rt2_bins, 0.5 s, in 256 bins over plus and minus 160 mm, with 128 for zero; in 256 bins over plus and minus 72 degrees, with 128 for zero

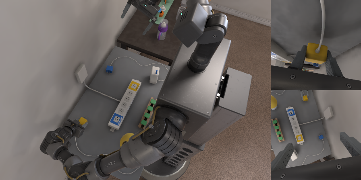R 362 -165 550, 35 34 -87, 93 -10 34, 110. L 513 216 46, 0 -69 -73, 100 -7 6, 41. Base. Camera 103 472 1176, 16 -46 -87, -91 -40 4

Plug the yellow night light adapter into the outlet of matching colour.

0 128 128 128 128 128 128 0 101 60 146 128 85 87 183 128 128 128
